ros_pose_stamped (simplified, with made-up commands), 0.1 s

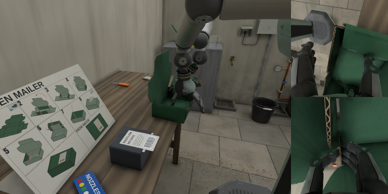R 553 -110 52, 51 -2 -86, 7 100 2, 0, tips 0 -6 141, 23 9 145, 0 9 146, -23 10 146. L 460 62 43, -15 1 -99, 98 9 -15, 126, tips 0 76 145, 23 -74 147, 0 -74 147, -23 -74 147. Base. Camera 383 833 460, 31 -85 -43, -94 -34 -1
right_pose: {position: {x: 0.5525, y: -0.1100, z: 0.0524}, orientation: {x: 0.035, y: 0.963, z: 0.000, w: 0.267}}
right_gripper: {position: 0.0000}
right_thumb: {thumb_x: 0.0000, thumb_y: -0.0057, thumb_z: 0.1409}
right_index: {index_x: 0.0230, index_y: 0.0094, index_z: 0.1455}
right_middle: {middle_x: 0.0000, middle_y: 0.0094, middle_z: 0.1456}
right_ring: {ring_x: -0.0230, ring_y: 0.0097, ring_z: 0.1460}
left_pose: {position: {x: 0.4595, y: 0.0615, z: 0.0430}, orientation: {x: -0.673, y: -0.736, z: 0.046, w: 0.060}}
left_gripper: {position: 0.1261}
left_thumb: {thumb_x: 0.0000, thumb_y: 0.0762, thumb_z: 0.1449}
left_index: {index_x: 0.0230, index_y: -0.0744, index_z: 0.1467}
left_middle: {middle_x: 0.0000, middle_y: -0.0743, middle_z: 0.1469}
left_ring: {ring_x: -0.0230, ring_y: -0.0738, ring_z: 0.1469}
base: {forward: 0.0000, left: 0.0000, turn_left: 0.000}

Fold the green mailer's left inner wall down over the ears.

right_pose: {position: {x: 0.5524, y: -0.1109, z: 0.0476}, orientation: {x: 0.034, y: 0.964, z: -0.003, w: 0.264}}
right_thumb: {thumb_x: 0.0000, thumb_y: 0.0090, thumb_z: 0.1330}
right_index: {index_x: 0.0230, index_y: -0.0009, index_z: 0.1411}
right_middle: {middle_x: 0.0000, middle_y: 0.0003, middle_z: 0.1421}
right_ring: {ring_x: -0.0230, ring_y: 0.0016, ring_z: 0.1429}
left_pose: {position: {x: 0.4549, y: 0.0706, z: 0.0233}, orientation: {x: -0.681, y: -0.726, z: 0.063, w: 0.075}}
left_gripper: {position: 0.1136}
left_thumb: {thumb_x: 0.0000, thumb_y: 0.0672, thumb_z: 0.1479}
left_index: {index_x: 0.0230, index_y: -0.0741, index_z: 0.1461}
left_middle: {middle_x: 0.0000, middle_y: -0.0742, middle_z: 0.1470}
left_ring: {ring_x: -0.0230, ring_y: -0.0735, ring_z: 0.1468}
base: {forward: -0.0001, left: 0.0002, turn_left: 0.000}
